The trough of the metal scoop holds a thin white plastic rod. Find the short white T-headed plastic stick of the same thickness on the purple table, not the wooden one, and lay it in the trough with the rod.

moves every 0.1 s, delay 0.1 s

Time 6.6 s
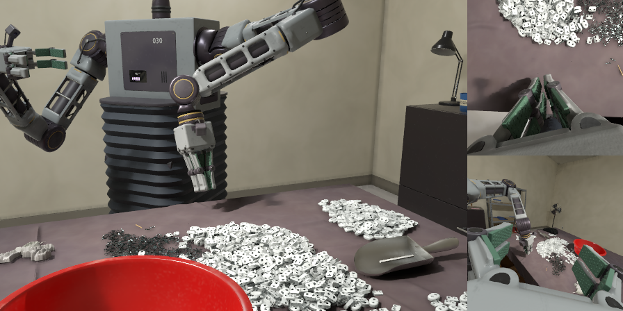C513 R381506522591507459459512410112e333568621 L480578502520595475420501440008e555477539

L524487481501511500500
L524489481501511500500
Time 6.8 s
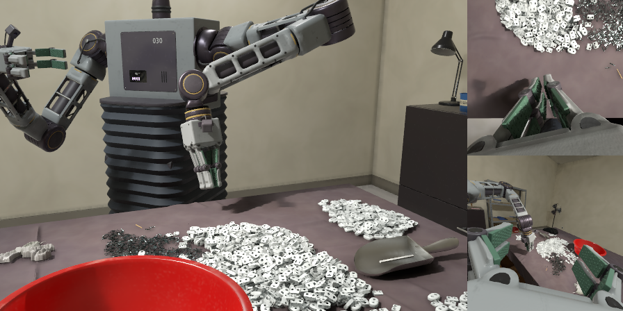C513 R381506522591507459459512410112e333568621 L484575498517595474416500446008e562482545

L522491482501511500500
L520492483501510500500
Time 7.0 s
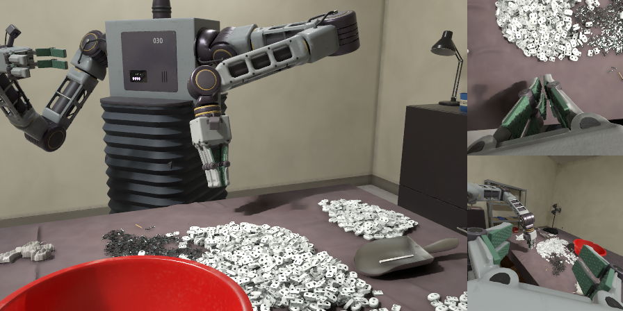C513 R381506522591507459459512410112e333568621 L489573494514595474412500453008e568490551

L521493483500510500500e509541521
L527492480500512500500e508531522
